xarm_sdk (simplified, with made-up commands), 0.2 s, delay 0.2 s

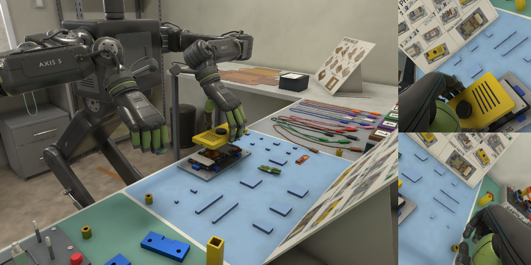R 401 -301 103, 0 0 -100, 98 -20 0, 0, tips 18 36 106, 19 58 108, 6 44 74, -10 40 66, -21 39 60. L 455 -77 82, -1 -1 -100, -97 23 1, 67, tips 16 -8 125, 20 -90 125, 3 -91 125, -13 -90 122, -27 -85 109. Base. Camera 765 -709 388, -47 79 -40, 86 51 1
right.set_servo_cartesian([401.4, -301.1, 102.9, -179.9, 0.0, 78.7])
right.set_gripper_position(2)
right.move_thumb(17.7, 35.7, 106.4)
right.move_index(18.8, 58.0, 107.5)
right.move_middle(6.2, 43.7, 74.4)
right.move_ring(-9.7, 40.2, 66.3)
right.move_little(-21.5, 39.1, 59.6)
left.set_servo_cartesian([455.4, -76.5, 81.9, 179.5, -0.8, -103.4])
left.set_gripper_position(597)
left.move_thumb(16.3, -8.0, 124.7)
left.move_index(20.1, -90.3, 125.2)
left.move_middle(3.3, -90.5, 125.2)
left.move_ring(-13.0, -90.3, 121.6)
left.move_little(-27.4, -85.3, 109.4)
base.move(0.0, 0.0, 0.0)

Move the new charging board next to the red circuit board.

right.set_servo_cartesian([415.6, -284.4, 101.6, -179.8, 0.0, 85.6])
right.set_gripper_position(0)
right.move_thumb(17.6, 35.4, 106.5)
right.move_index(18.0, 57.4, 107.4)
right.move_middle(6.2, 43.7, 74.7)
right.move_ring(-9.8, 41.0, 66.3)
right.move_little(-20.5, 39.1, 59.7)
left.set_servo_cartesian([477.5, 20.5, 87.0, 179.5, -1.2, -117.7])
left.set_gripper_position(468)
left.move_thumb(18.3, -69.0, 100.7)
left.move_index(20.0, -53.0, 119.3)
left.move_middle(4.1, -69.7, 122.0)
left.move_ring(-12.4, -81.0, 121.4)
left.move_little(-27.4, -85.4, 109.4)
base.move(-0.1, 0.0, 0.0)
